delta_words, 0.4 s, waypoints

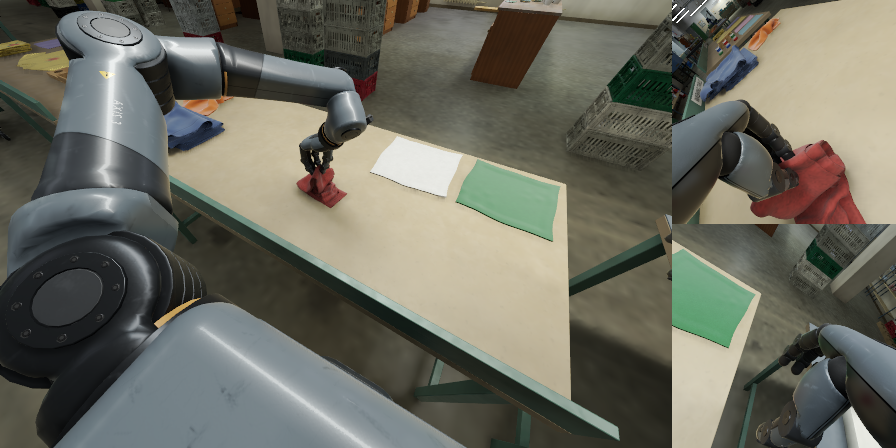R 547 308 177, 0 100 0, 74 0 68, 70, tips 17 4 123, 27 90 125, 6 90 124, -16 90 121. L -49 422 545, -2 100 3, 76 3 -64, 5, tips 17 -35 124, 24 -56 125, 6 -56 125, -13 -49 121. Base. Head 28 52. Camera 1308, 0 79 62, 100 0 0

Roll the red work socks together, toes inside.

R right 0 open 1t500500500i500501500m500500500r500500500 L right 8 up 4 near 6 tipaway 4 tipleft 5 close 5t500498500i500502499m500502499r500500500 B500500500 E499500
